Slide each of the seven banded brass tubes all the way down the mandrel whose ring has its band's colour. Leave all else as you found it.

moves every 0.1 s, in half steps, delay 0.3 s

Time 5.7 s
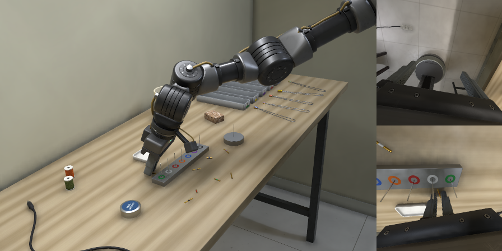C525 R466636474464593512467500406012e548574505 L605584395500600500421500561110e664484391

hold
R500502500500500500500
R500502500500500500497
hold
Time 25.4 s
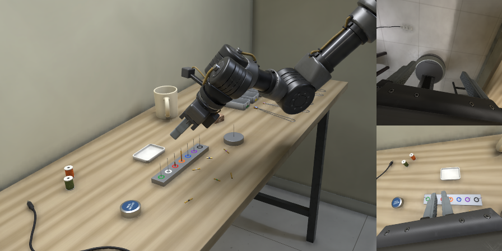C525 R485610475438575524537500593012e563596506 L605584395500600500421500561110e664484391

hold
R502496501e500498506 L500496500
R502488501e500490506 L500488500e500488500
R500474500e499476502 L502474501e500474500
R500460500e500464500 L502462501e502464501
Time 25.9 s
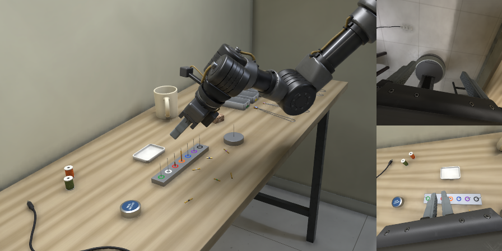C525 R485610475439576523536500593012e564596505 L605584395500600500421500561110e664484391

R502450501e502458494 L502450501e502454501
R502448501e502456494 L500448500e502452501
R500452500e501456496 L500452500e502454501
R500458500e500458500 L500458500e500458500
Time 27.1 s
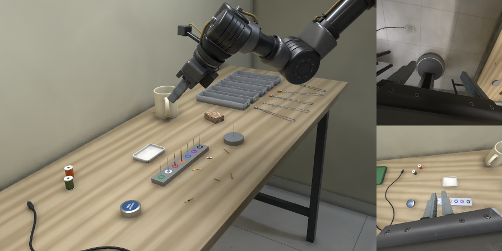C525 R485585475439576523536500593012e564573504 L605559395500600500421500561110e664459392

R500472500e499460510 L502474501e497468497
R502486501e500476508 L500486500e497482497
Re499494502
hold
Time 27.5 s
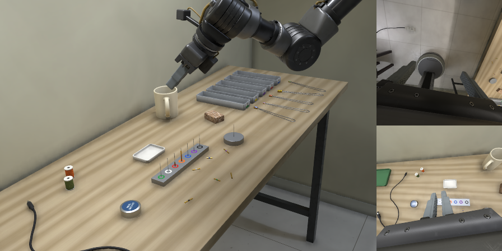C525 R485576475439576523536500593012e564564504 L605550395500600500421500561110e664450392

hold
hold
R502498499494506500500
R504498499485516502500
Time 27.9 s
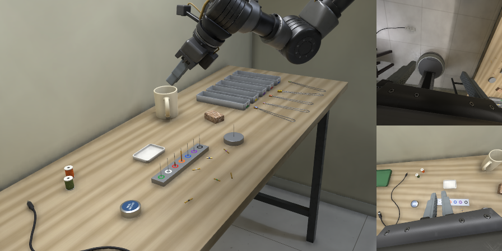C525 R485575475439576524536500593012e564561506 L605549395500600500421500561110e663448391

R505498497472530504500
R507502496457544504500
R512512495447556503500
R514522496441564504500
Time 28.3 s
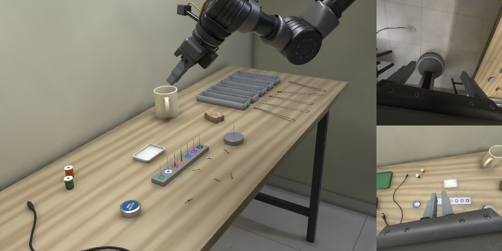C525 R485575475440577523542506591012e564561505 L605549395500600500421500561110e664448391

R516536496439570503500
R517550499439572501500
R519566499440574499500
R521582500443574496500
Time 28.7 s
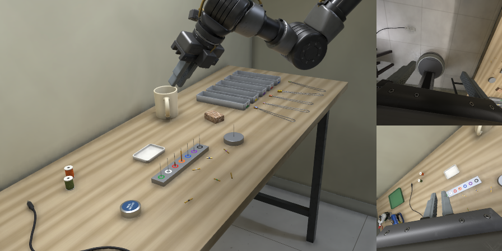C525 R487577474445582516572537558012e568565504 L605549395500600500421500561110e664448391

R520598504444576492500
R517606505446576493500
R517608505448576491500
R515604506449576488500
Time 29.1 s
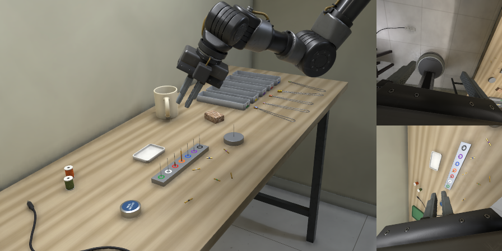C525 R492592474452588506587548491012e576572508 L605549395500600500421500561110e664448391

R513592506454572487500
R511578505460566486500
R510562503470550489500
R506548502481534493500
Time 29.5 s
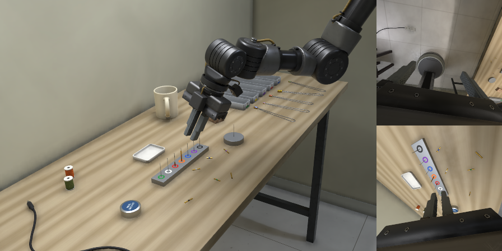C525 R495615475460591496565525428012e586578510 L605548395500600500421500561110e664448391

R504532501491518495500
R502518501
R500508500
R500504500
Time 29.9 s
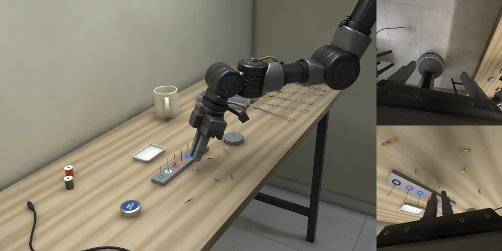C525 R497630476464593489532501405012e591580505 L605549394500600500421500561110e664448391

hold
hold
hold
R502506501
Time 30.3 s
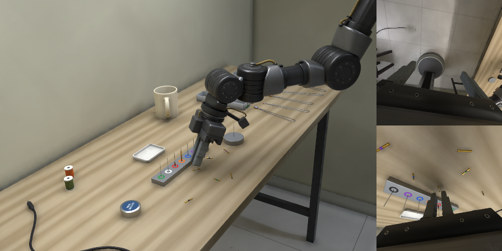C525 R497633476465593489530500404012e591580504 L605549395500600500421500561110e664448391

R504514499
R504516499
R502512499
R500508500
R500506500
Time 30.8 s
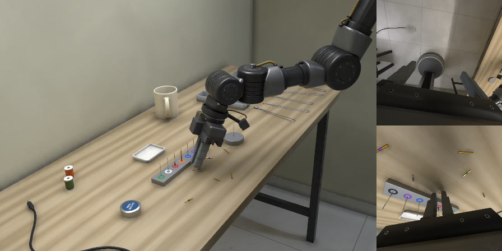C525 R497634476465593489530500405012e591580505 L605549395500600500421500561110e664448391

hold
hold
R500502500
hold
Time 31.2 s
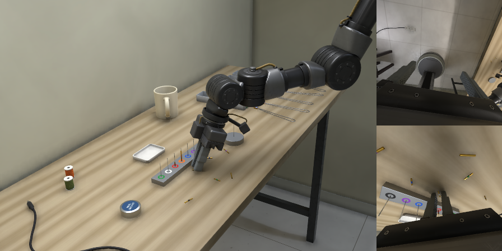C525 R497636476465593489530500405012e591580505 L605549395500600500421500561110e664448391

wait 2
R498502499500502500500
R498500499
hold
R498502499500500500494
hold
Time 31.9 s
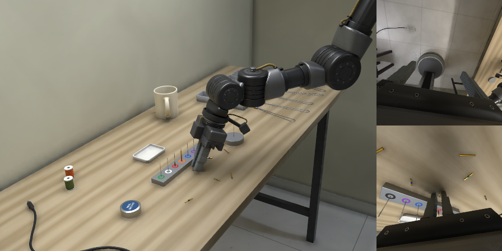C525 R497637476465593489529500404012e591580505 L605548395500600500421500561110e664448391

hold
hold
hold
hold
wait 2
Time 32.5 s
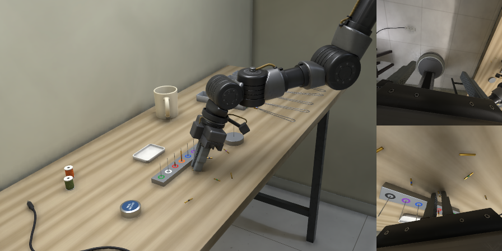C525 R497637476465593489529500404012e591580505 L605548395500600500421500561110e664448391

hold
hold
R501484498499500502497
R501462498503496503500
R497430497510484507500
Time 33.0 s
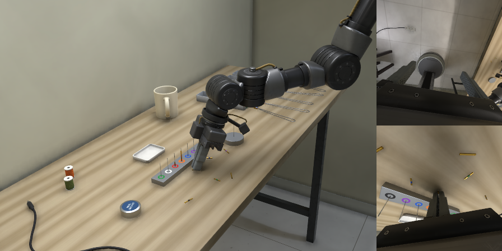C525 R497637476464593489529500404003e591580505 L605548395500600500421500561110e664448391

R495406496521470512500 L502500501
R491416493534454520500
R489442488545440523500
R485472487554434524500
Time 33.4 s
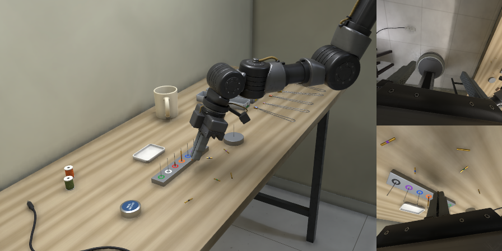C525 R497626475461592491537507407002e591580506 L605549395500600500421500561110e664448391

R481494486558434523500
R479504486563434520500
R477506485568434517500
R475506486571438514500
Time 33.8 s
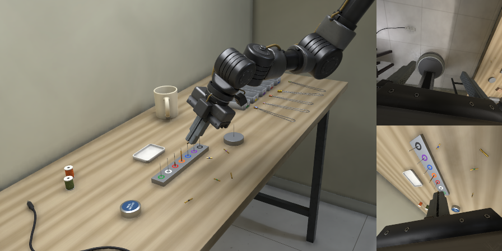C525 R494615473447585504567544441002e583576519 L605549395500600500421500561110e664448391

R474506488571442512500
R473506492576446511500
R474506495579450508500
R478506498582454505500
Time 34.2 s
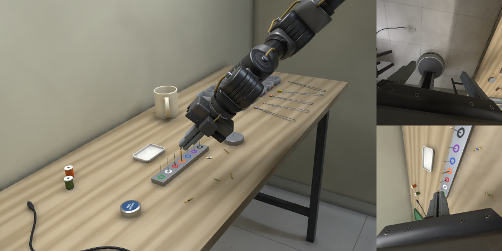C525 R489616470432572516573568507002e566562527 L605549395500600500421500561110e664448391

R482506499580458504500
R486504498579462502500
R487504501575468501500
R492504500558478500500
